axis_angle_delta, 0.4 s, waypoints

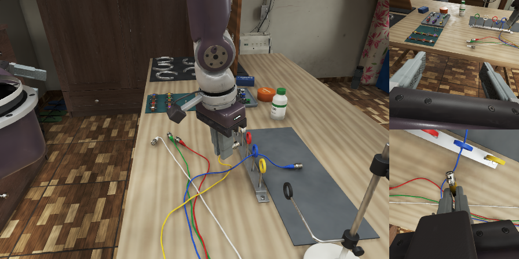R 422 -277 90, 16 -4 -99, -30 -95 -1, 8. L 302 210 175, 73 -60 -32, -66 -74 -11, 94. Camera 1 -507 423, 70 51 -51, 58 -81 -1

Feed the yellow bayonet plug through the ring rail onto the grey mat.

right position: -2.3 -2.0 0.1; rotation: 0.15 0.14 -0.98 24.8; gripper: 0.0
left position: 0.0 0.0 0.0; rotation: 0.91 -0.42 -0.01 0.1
